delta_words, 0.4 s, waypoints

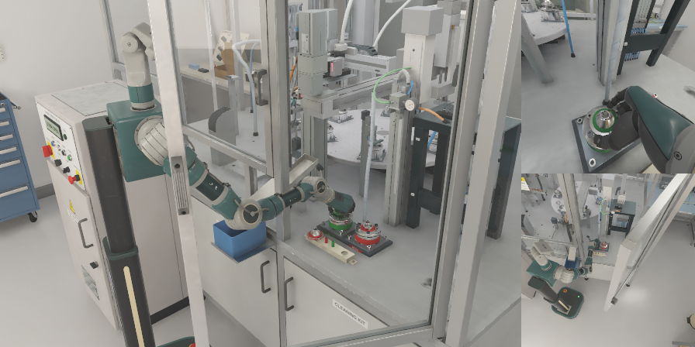R 268 948 1633, 6 87 49, 99 -1 -11, 40, tips 16 8 125, 15 81 125, 6 46 62, -10 43 56, -22 42 51. Base. Camera 1034, -2 43 90, 100 5 0

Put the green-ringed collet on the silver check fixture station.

R down 2 tipaway 0 close 15t502520498i502482497m500500500r500499500l501499500 B500500500
